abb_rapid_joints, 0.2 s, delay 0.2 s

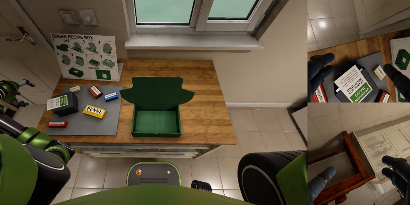R joints -3 -53 105 21 -98 106, -128 -235 706, -76 -35 -55, 17 -92 36, 79, tips 0 -49 145, 12 48 146, -12 47 147. L joints 60 26 97 54 -86 112, 490 673 1007, 43 16 -89, 88 -32 36, 84, tips 0 51 145, 12 -49 147, -12 -51 147. Torso joints 608. Base. Head 0 60. Camera 97 3 1597, 50 0 -87, 0 -100 0
T_ROB_R: MoveAbsJ [-2.7,-52.5,104.9,20.8,-97.8,105.9], vmax, fine, tool0;
T_ROB_R: g_MoveTo 79.1;
T_ROB_R: Set_thumb [0.0,-48.6,145.4];
T_ROB_R: Set_index [11.5,47.5,146.3];
T_ROB_R: Set_middle [-11.5,47.5,146.7];
T_ROB_L: MoveAbsJ [59.9,25.7,97.0,54.4,-86.0,111.9], vmax, fine, tool0;
T_ROB_L: g_MoveTo 84.3;
T_ROB_L: Set_thumb [0.0,51.3,145.5];
T_ROB_L: Set_index [11.5,-49.3,147.1];
T_ROB_L: Set_middle [-11.5,-50.8,146.7];
Set_torso [607.9];
Set_base [0.0,0.0,0.0];
Set_head [-0.1,59.9];

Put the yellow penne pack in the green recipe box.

T_ROB_R: MoveAbsJ [-2.6,-52.5,104.9,20.7,-97.8,105.8], vmax, fine, tool0;
T_ROB_R: g_MoveTo 78.9;
T_ROB_R: Set_index [11.5,47.1,146.8];
T_ROB_R: Set_middle [-11.5,46.6,147.1];
T_ROB_L: MoveAbsJ [45.8,14.5,115.4,33.4,-89.2,129.5], vmax, fine, tool0;
T_ROB_L: g_MoveTo 74.2;
T_ROB_L: Set_thumb [0.0,47.5,145.4];
T_ROB_L: Set_index [11.5,-46.1,146.5];
T_ROB_L: Set_middle [-11.5,-46.1,146.7];
Set_base [0.1,0.1,0.0];
Set_head [-0.2,59.9];
